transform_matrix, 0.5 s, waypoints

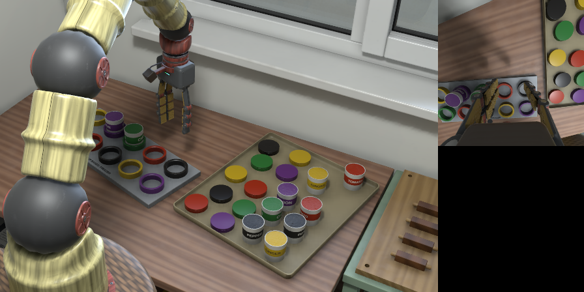R 614 360 126, -1 1 -100, 0 -100 -1, 63. Base. Camera -318 -705 1117, 57 56 -60, 71 -70 2
matrix: 1.000 -0.002 -0.012 0.614 -0.002 -1.000 0.005 0.360 -0.012 -0.005 -1.000 0.126; gripper: 0.063
base: 0.000 0.000 0.000

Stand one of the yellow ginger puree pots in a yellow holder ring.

matrix: 1.000 -0.002 -0.011 0.706 -0.002 -1.000 -0.001 0.177 -0.011 0.001 -1.000 0.122
